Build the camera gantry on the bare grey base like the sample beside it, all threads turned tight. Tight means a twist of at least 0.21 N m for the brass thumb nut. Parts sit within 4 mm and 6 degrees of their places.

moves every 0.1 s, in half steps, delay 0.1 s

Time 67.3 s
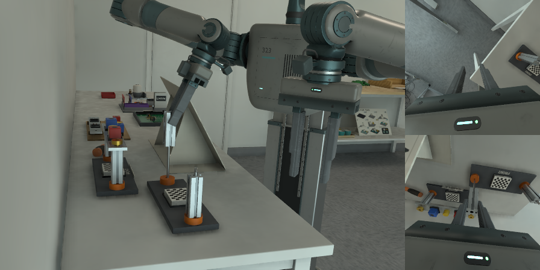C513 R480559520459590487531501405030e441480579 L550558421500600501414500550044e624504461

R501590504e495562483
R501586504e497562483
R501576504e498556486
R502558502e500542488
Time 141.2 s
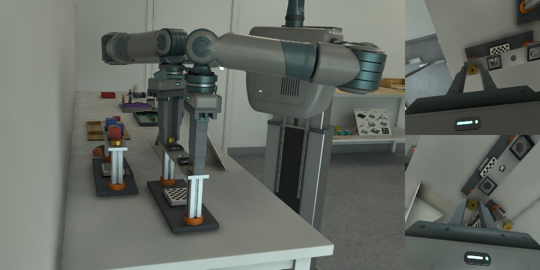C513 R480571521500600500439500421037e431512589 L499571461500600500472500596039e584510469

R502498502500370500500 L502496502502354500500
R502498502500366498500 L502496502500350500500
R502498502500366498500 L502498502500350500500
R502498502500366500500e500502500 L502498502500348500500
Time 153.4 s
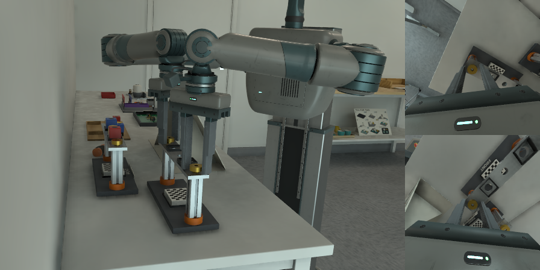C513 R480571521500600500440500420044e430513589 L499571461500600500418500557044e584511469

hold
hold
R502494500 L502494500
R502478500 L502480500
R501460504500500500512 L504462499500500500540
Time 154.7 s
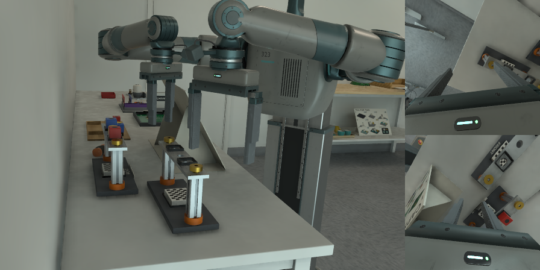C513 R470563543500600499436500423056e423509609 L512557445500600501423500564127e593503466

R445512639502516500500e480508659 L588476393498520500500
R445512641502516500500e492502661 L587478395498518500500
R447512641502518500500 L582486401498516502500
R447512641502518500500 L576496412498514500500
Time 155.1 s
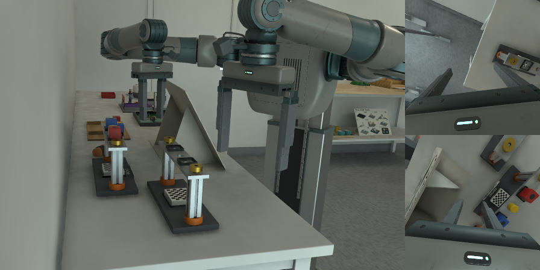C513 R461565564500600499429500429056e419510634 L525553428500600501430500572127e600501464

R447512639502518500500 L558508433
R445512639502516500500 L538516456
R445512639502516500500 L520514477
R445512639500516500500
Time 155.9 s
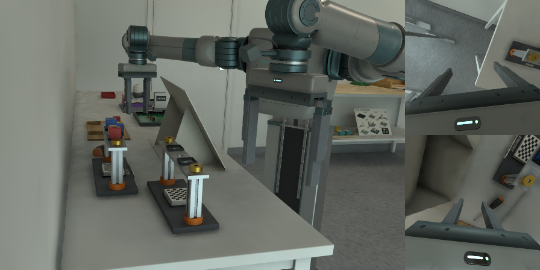C513 R443569608501600499417500444056e433511690 L534555416501600500434501575127e605502463

R445510639502516502500e598490625
R445510639502516502500e600494613
R447510639502516502500e600496601
R447512639502518500500e598498590
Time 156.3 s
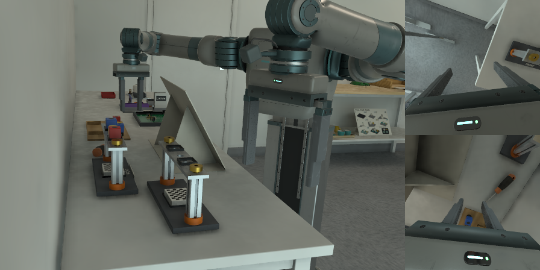C513 R434571629500600499413500451056e448509711 L534555416501600500434501575127e605502463

R447512639500518500500
R447512639500518500500
R447512639502516502500
R447512639502516502500e575498548
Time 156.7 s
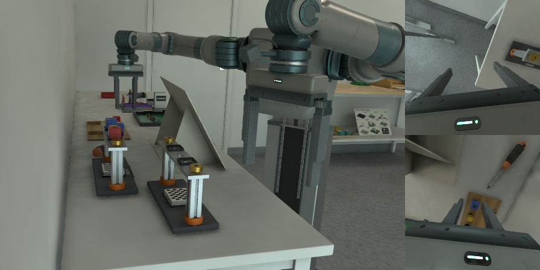C513 R425573651501600499408500460056e464508725 L534555416501600500434501575127e604502463

R448512637502516502500
R445512639502514502500
R446516637502512500500e545502524
R448522633502510500500
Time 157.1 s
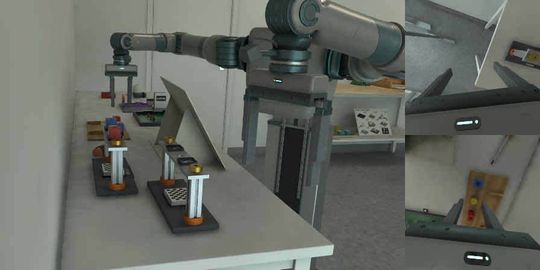C513 R416576673500600499405500468056e476508732 L534555416501600500434501575127e604502463

R458532612
R468540588
R482544556
R491542527
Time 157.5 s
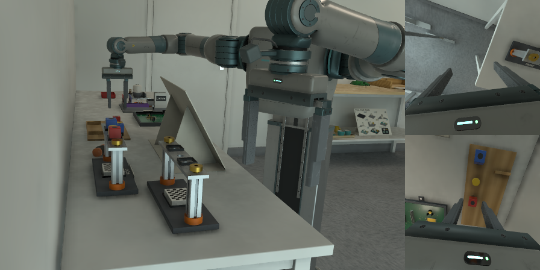C513 R409581690501600500404501471056e481508735 L534555417501600500434501575127e604502463

R498530510
hold
hold
R502500500
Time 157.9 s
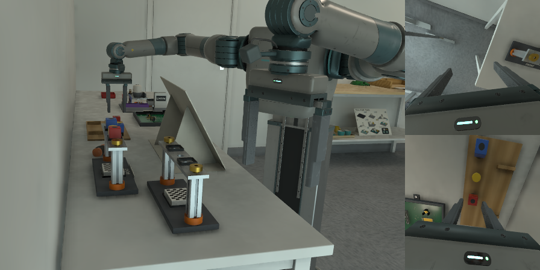C513 R408586692501600500404501471056e481508735 L534555416501600500434501575127e604502463

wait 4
R504496499 L504498501
Re500506500
hold
hold
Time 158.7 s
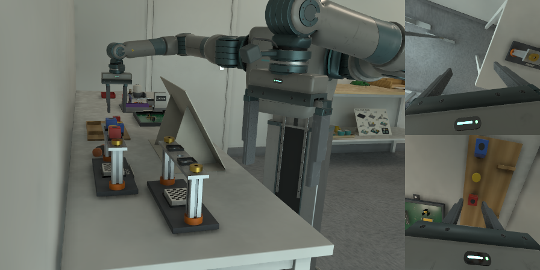C513 R408586692500600500404500471056e481508735 L535555416501600500434501575127e604502463

hold
R502498500
hold
R502500500
R500510500500500502500
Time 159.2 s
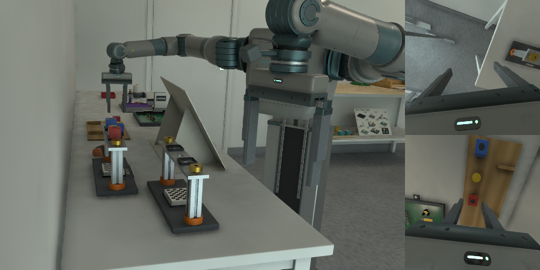C513 R408586692500600500404500471056e481509735 L535555416501600500434501575127e604502463

R500524500
R500540500
R502550500
R502544500e490514496
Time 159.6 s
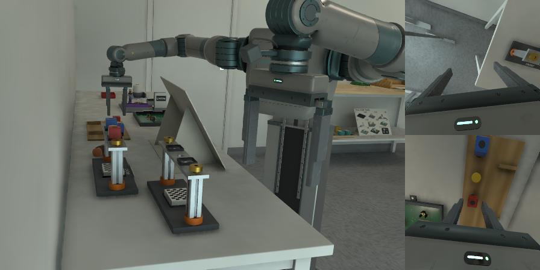C513 R408590692500600500404500471056e481510735 L535555416501600500434501575127e604502463

R502532500
R502518500
hold
hold
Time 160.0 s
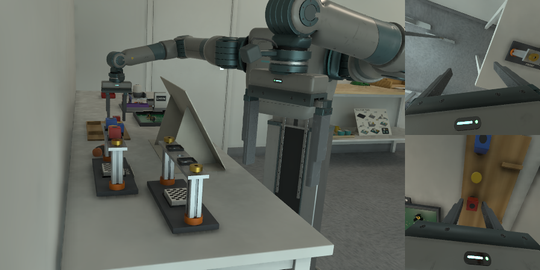C513 R408596692500600500404500471056e480511734 L535555416501600500434501575127e604502463

R504498501500500500460
R502498500500500500460
R502498500500500500460
R502498500500500500490
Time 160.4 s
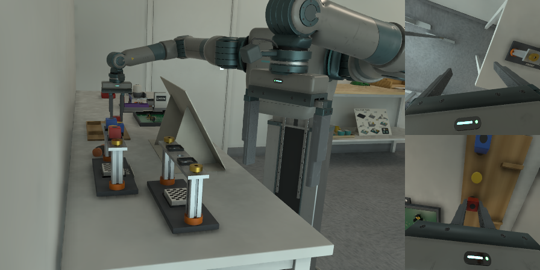C513 R408596692500600500404500471031e480511734 L535555416501600500434501575127e604502463

R502494500500500500490
R502482500500500500490
R504466499
R508446487
R515434470e500490500
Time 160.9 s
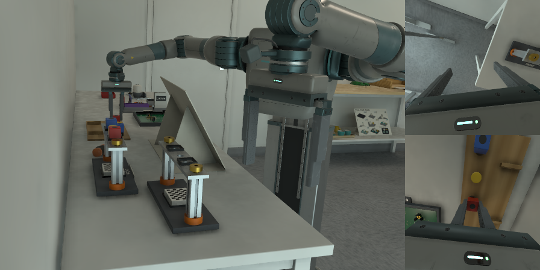C513 R408594691500600500404500471031e480511734 L534555416501600500434501575127e604502463

R527434438500496500500e492492497
R541440406500492500500e479496490
R550452379500488500500e465496482 Le498498502
R556460366500484500500e452498475
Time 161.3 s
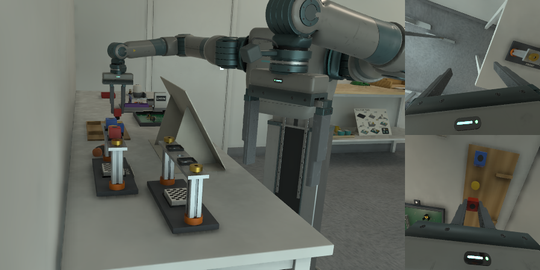C513 R411585684499600500405500470031e480509734 L535555416501600500434501575127e604502463

R559468362498478500500e443496468
R559472360498472500500e434500462
R559474360498468498500e421504452
R559474358498466498500e411504440
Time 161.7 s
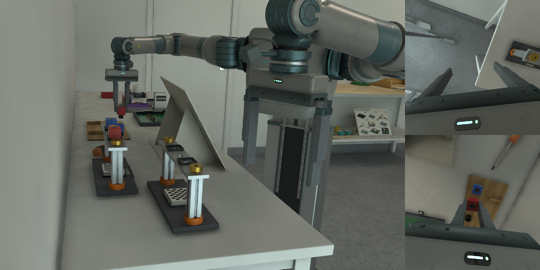C513 R419579662499600500408499460031e472509730 L535555416501600500434501575127e604502463

R559474358500466500500e403508430
R561474358500466500500
R561474358500464500500
R561474360498464500500
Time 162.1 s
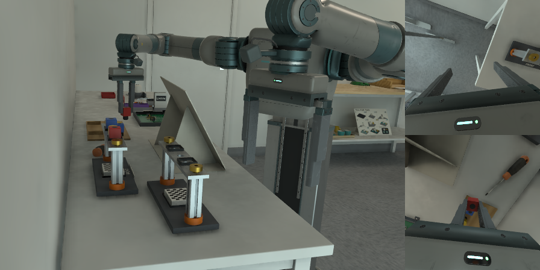C513 R428576640499600500417499444031e458510720 L535555416501600500434501575127e605501463

R559474360498464498500
R559474360498464500500
R559474358500466500500
R561474358500466500500
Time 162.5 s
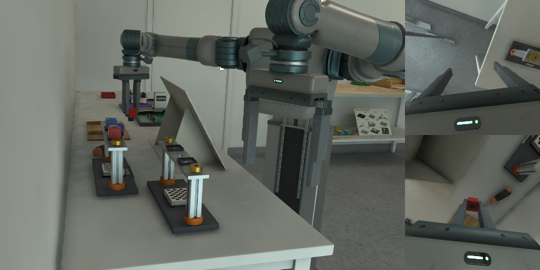C513 R437572618499600500430500429031e441510703 L535555416501600500434501575127e605501463

R559474358500466500500
R559474360500464500500e425498327 Le492502501
R559474360498464500500e437496323 L504498501
R561472360498464500500e452488321
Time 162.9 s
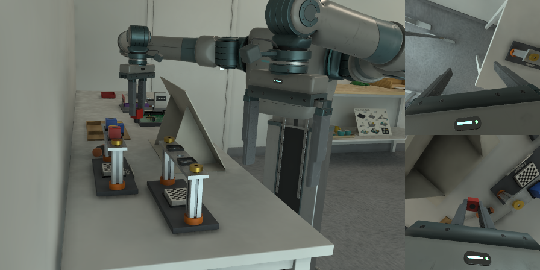C513 R446568595499600500445500417031e427511677 L535555416501600500434501575127e605501463

R561474358498464500500
R559474358500464500500
R559474358500466500500
R559474360500466500500
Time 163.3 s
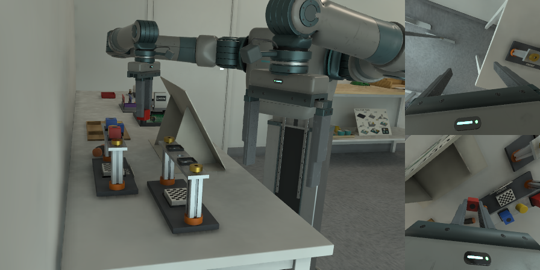C513 R455565573500600500462500407031e420509649 L535555416501600500434501575127e605501463

R561474360498466500500e511484329
R561474360498464500500
R559474360498464500500
R559472358498464500500
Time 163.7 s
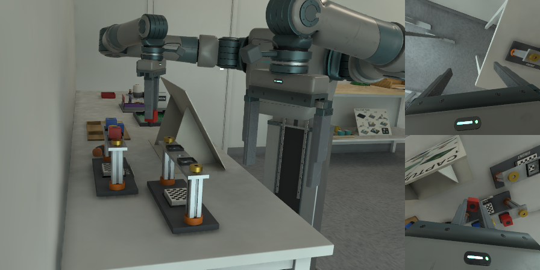C513 R464561551500600501480501402031e420507622 L535555416501600500434501575127e605502463

R559474360498466502500
R559474360498466502500
R559474360498466502500
R557474360498464500500
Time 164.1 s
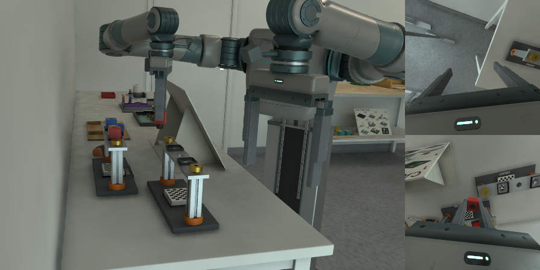C513 R473557528500600501499501400031e427505598 L535555416501600500434501575127e605502463

R557474360498466500500
R557474360498468500500e582476378
R557478360498472502500e592478378
R557482362498476502500
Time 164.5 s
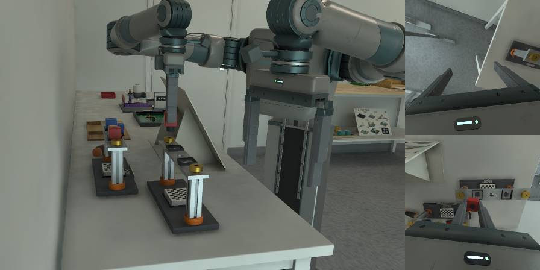C513 R482553506500600501518501402031e439502577 L535555416501600500434501575127e605502463

R553500369498482502500
R547520380496488501500
R534542410
R520558443496496499500
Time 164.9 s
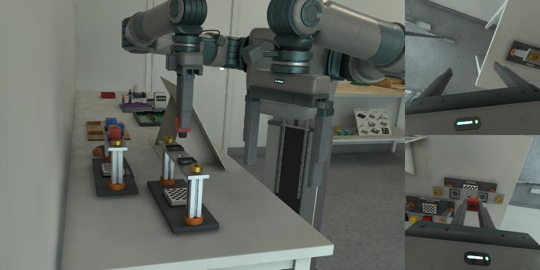C513 R491553484500600501529501404031e454500559 L535555416500600500434500575127e605501463

R509552473498498500500
R502538490
R500520500
R500510502
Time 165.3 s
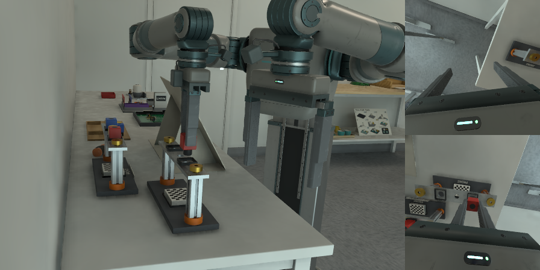C513 R494561477500600500531500405031e459504554 L535555416500600500434500575127e605501463

hold
hold
hold
hold
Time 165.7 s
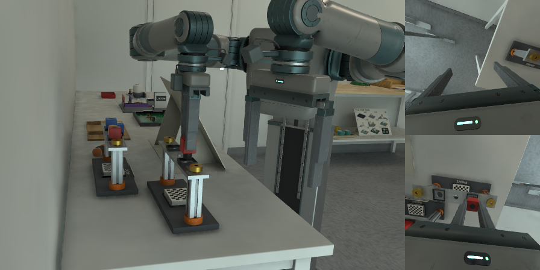C513 R494562476500600500531500405031e459505554 L535555416500600500434500575127e605501463

R499498504
hold
R497498508
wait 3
R499498504
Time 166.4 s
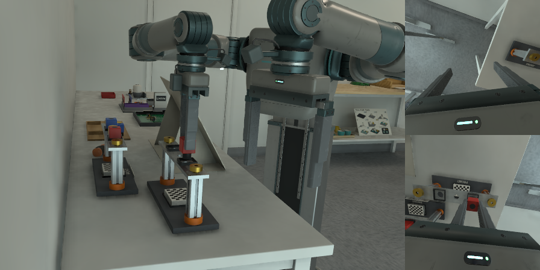C513 R493562477500600500531500405031e459505554 L535555416500600500434500575127e605501463

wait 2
R499500504
R501504504
R503508505
R504510503
R502510502
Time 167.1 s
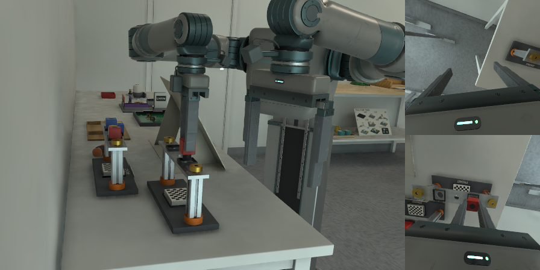C513 R494563477500600500531500405031e458505555 L535555416500600500434500575127e605501463

R502512502
R501512504
R501512504
R499512504
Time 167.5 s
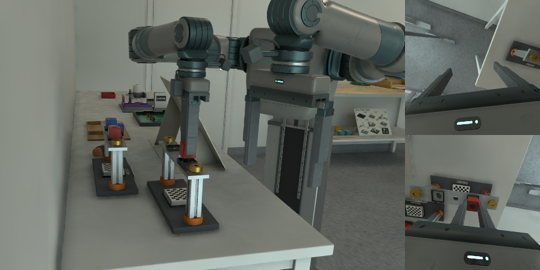C513 R494566477500600500531500405031e459507554 L535555416500600500434500575127e605501463

R499512504
R499512504
R499512504
R500512502
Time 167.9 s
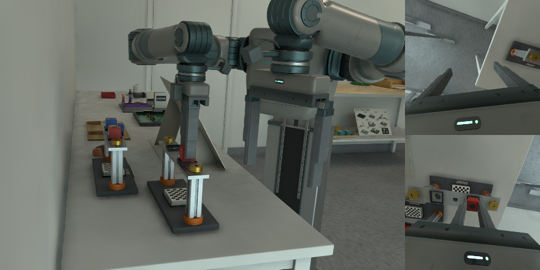C513 R494568477500600500531500405031e458508555 L535555416500600500434500575127e605501463

hold
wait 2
R499500504500500500515
hold
hold
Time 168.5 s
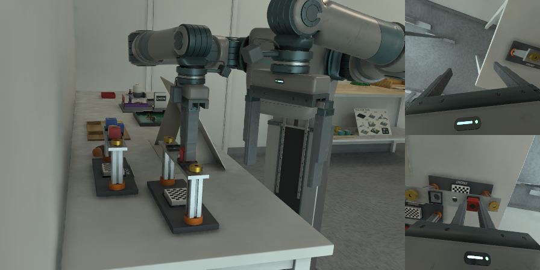C513 R494569477500600500531500405031e458509555 L535555416500600500434500575127e605501463

hold
hold
hold
R500490502
R500470502
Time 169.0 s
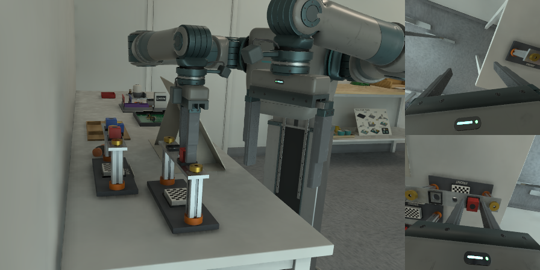C513 R494569477500600500531500405046e458509555 L535555416500600500434500575127e605501463

R499452506
R495438517
R488440536498500500506
R474452571498504500500
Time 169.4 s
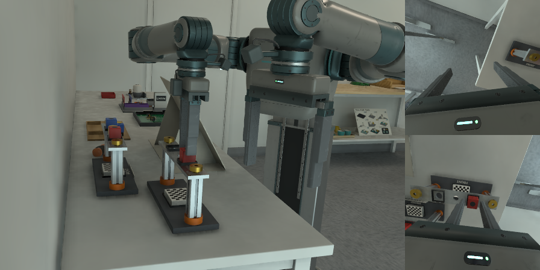C513 R494564478500600500531500405046e458506555 L535555416500600500434500575127e605501463

R460470603500508500500
R449490629500514500500
R443502640502520498500
R442512644502528498500
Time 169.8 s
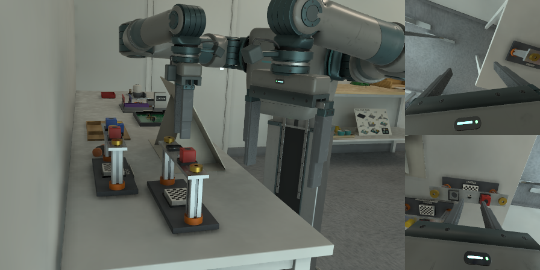C513 R488558490499600499528499404052e448503565 L535555416500600500434500575127e605501463

R442516646502532498500
R444518647502536498500
R444518647502538500500
R444518647502540500500
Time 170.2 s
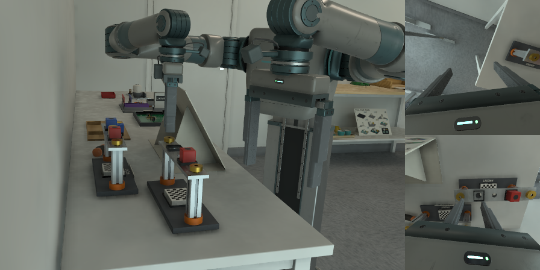C513 R479560512500600499512499401052e434506584 L535555416500600500434500575127e605501463

R444518647502540500500
R444518647502540498500e450514646
R442518646502538498500e460508649
R442516644502538498500
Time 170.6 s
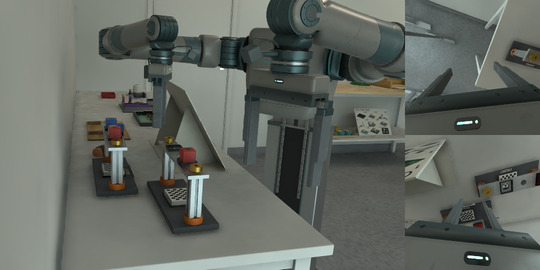C513 R470563535499600499491499400052e424508606 L535555416500600500434500575127e605501463

R444516645502538498500
R446516645502540500500
R446516645502540500500
R445516643502538500500
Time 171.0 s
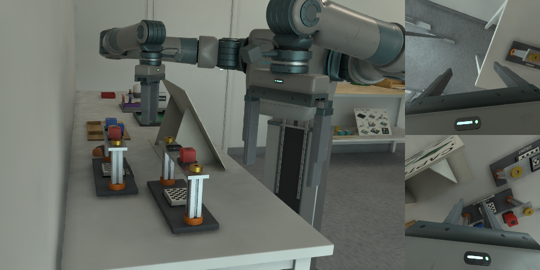C513 R460566557500600499470499405052e419510631 L535555416500600500434500575127e605502463

R445516643500538500500
R445516643500538500500e531502674
R445516643500540500500
R447516643502540500500
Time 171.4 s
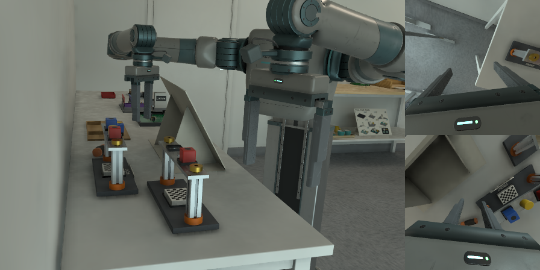C513 R451569579500600499451499413052e421512659 L535555416501600500434500575127e605502463

R447518643502538500500
R447516643502538500500
R445516643502538500500
R445514643500538500500
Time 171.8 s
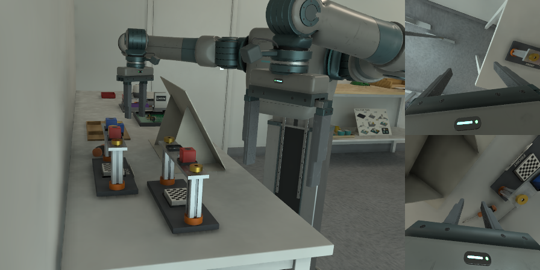C513 R442572602500600499433499425052e431511686 L535555416501600500434501575127e605501463

R447516643500538500500
R447514643500540500500e597494616
R447516643502540500500
R445516643502538500500
